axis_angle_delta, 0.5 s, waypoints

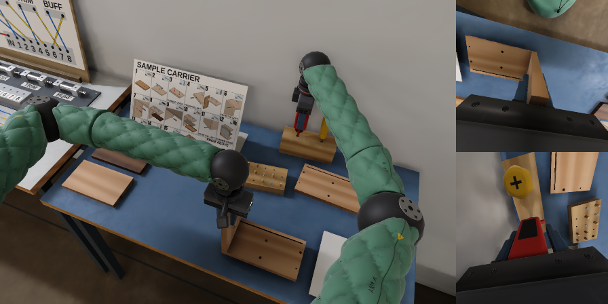R 1022 -147 154, -1 1 -100, -100 -8 0, 56. L 575 -60 163, 0 0 -100, 0 100 0, 16. Base. Camera 181 -216 931, 60 24 -76, 37 -93 0

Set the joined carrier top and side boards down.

right position: 0.0 0.0 0.0
left position: 0.2 -0.1 -1.0; rotation: -0.50 -0.87 0.00 0.4; gripper: 0.0
